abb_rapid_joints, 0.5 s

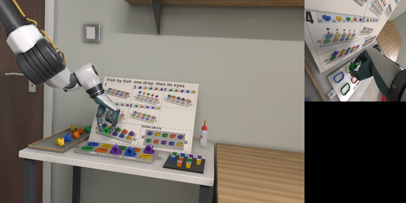R joints -19 40 102 7 -80 82, 290 -506 75, -12 8 -99, 33 -94 -12, 11, tips 15 28 124, 16 64 126, 6 45 63, -10 43 56, -22 42 51. Torso joints 461. Base. Camera -756 -734 336, 99 5 -13, 6 -100 6
MoveAbsJ [-18.6,40.2,101.8,7.1,-79.9,82.0], vmax, fine, tool0;
g_MoveTo 11.0;
Set_thumb [15.2,28.5,124.3];
Set_index [15.7,64.0,125.5];
Set_middle [6.4,44.9,62.7];
Set_ring [-9.8,42.8,55.7];
Set_little [-22.0,42.2,50.7];
Set_torso [461.0];
Set_base [0.0,0.0,0.0];

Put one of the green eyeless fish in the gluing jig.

MoveAbsJ [-17.3,40.3,92.4,3.8,-83.2,107.4], vmax, fine, tool0;
g_MoveTo 0.0;
Set_thumb [17.2,40.5,121.3];
Set_index [17.2,52.5,122.4];
Set_middle [6.4,45.0,63.5];
Set_ring [-9.9,43.1,55.6];
Set_little [-21.7,42.2,50.6];
Set_base [-0.1,-0.2,0.0];
